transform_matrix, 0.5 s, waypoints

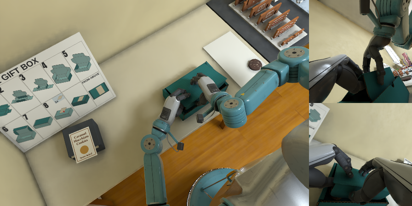R 455 -6 98, 35 13 -93, 89 -37 28, 61, tips 15 9 124, 21 85 125, 4 85 125. L 462 31 105, 30 -86 -42, -44 26 -86, 4, tips 15 -29 124, 22 -47 125, 5 -48 125. Base. Camera 161 284 900, 38 -16 -91, -50 -86 -6
right matrix: 0.303 0.887 0.348 0.455 0.922 -0.366 0.129 -0.006 0.242 0.281 -0.929 0.098; gripper: 0.061; thumb: 0.015 0.009 0.124; index: 0.021 0.085 0.125; middle: 0.004 0.085 0.125
left matrix: -0.844 -0.441 0.304 0.462 -0.444 0.260 -0.857 0.031 0.299 -0.859 -0.416 0.105; gripper: 0.004; thumb: 0.015 -0.029 0.124; index: 0.022 -0.047 0.125; middle: 0.005 -0.048 0.125
base: 0.000 0.000 0.000

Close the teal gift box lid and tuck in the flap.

right matrix: 0.285 0.920 0.270 0.449 0.936 -0.328 0.131 -0.006 0.209 0.215 -0.954 0.104; gripper: 0.046; thumb: 0.018 0.013 0.125
left matrix: -0.846 -0.444 0.295 0.461 -0.438 0.263 -0.860 0.030 0.304 -0.856 -0.417 0.105; gripper: 0.000; thumb: 0.019 -0.047 0.119; index: 0.020 -0.038 0.121; middle: 0.005 -0.043 0.122
